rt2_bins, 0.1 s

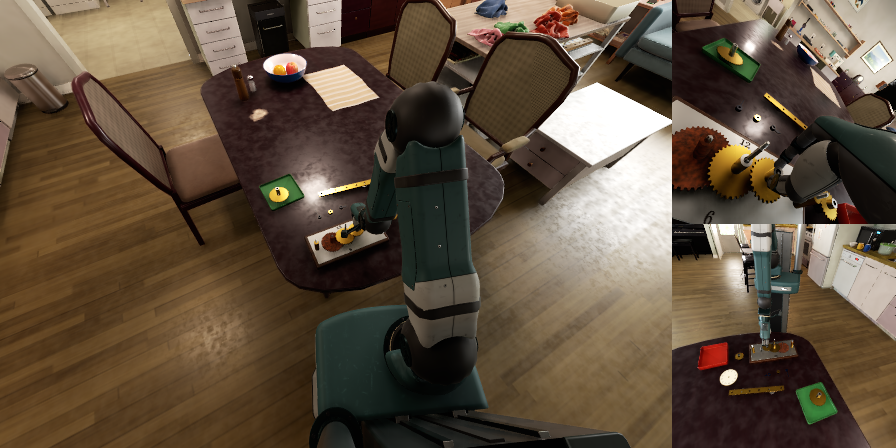R 496 57 86, 2 0 -100, 100 10 2, 2, tips 15 34 124, 17 58 126, 7 44 70. Base. Camera 10 168 863, 54 -4 -84, -8 -100 0

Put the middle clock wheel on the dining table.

0 128 128 137 128 128 128 254 128 128 128 128 128 128 128 128 128 128 128 128
